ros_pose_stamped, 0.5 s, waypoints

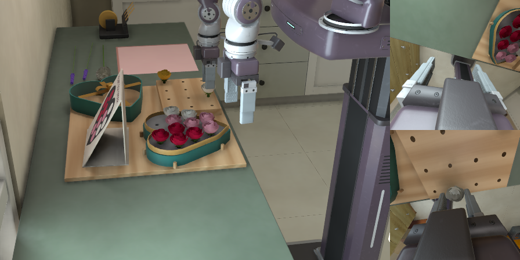R 291 -237 87, -1 0 -100, -1 -100 0, 46. L 317 250 241, -1 0 -100, 10 -100 0, 94. Base. Camera 586 1282 769, -14 -86 -48, -99 16 1
right_pose: {position: {x: 0.2907, y: -0.2368, z: 0.0867}, orientation: {x: -1.000, y: 0.004, z: 0.004, w: 0.001}}
right_gripper: {position: 0.0455}
left_pose: {position: {x: 0.3172, y: 0.2501, z: 0.2405}, orientation: {x: 0.999, y: 0.049, z: -0.006, w: 0.001}}
left_gripper: {position: 0.0940}
base: {forward: 0.0000, left: 0.0000, turn_left: 0.000}

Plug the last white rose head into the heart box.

right_pose: {position: {x: 0.2903, y: -0.2366, z: 0.0709}, orientation: {x: -1.000, y: 0.003, z: 0.004, w: 0.000}}
right_gripper: {position: 0.0374}
left_pose: {position: {x: 0.3170, y: 0.2504, z: 0.2405}, orientation: {x: 0.999, y: 0.049, z: -0.006, w: 0.001}}
base: {forward: 0.0001, left: 0.0000, turn_left: 0.000}
